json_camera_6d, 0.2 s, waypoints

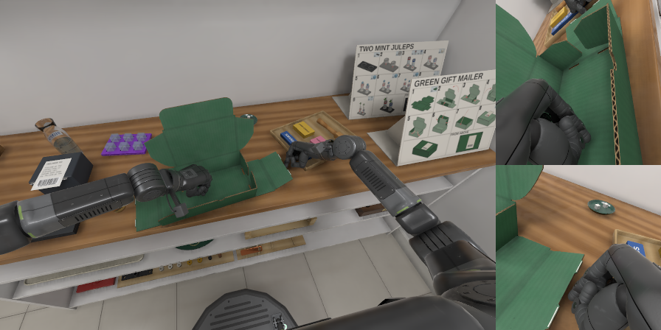R 143 1 739, -45 66 60, -42 -75 51, 0, tips 21 44 80, 17 48 124, 6 44 74, -10 40 66, -22 39 60. L -142 86 672, 4 51 86, -73 60 -32, 0, tips 21 -44 80, 19 -37 119, 6 -44 75, -10 -40 66, -22 -39 60. Base. Head -12 48. Camera 1385, 1 -64 -77
{"right": {"position": [0.143, 0.001, 0.739], "rotation": [-0.789, 0.020, -0.614, -0.417, -0.751, 0.512], "gripper": 0.000, "thumb": [0.021, 0.044, 0.080], "index": [0.017, 0.048, 0.124], "middle": [0.006, 0.044, 0.074], "ring": [-0.010, 0.040, 0.066], "little": [-0.022, 0.039, 0.060]}, "left": {"position": [-0.142, 0.086, 0.672], "rotation": [0.684, 0.611, -0.398, -0.728, 0.605, -0.323], "gripper": 0.000, "thumb": [0.021, -0.044, 0.080], "index": [0.019, -0.037, 0.119], "middle": [0.006, -0.044, 0.075], "ring": [-0.010, -0.040, 0.066], "little": [-0.022, -0.039, 0.060]}, "base": [0.000, 0.000, 0.000], "head": [-0.207, 0.839]}

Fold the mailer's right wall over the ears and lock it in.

{"right": {"position": [0.116, 0.008, 0.735], "rotation": [-0.781, 0.015, -0.624, -0.424, -0.747, 0.513], "gripper": 0.000, "thumb": [0.021, 0.044, 0.081], "index": [0.017, 0.048, 0.124], "middle": [0.006, 0.044, 0.075], "ring": [-0.010, 0.040, 0.066], "little": [-0.022, 0.039, 0.060]}, "left": {"position": [-0.143, 0.094, 0.679], "rotation": [0.683, 0.613, -0.398, -0.730, 0.601, -0.326], "gripper": 0.000, "thumb": [0.021, -0.044, 0.081], "index": [0.013, -0.053, 0.125], "middle": [0.006, -0.044, 0.075], "ring": [-0.010, -0.040, 0.066], "little": [-0.022, -0.038, 0.059]}, "base": [0.000, 0.000, 0.000], "head": [-0.207, 0.839]}
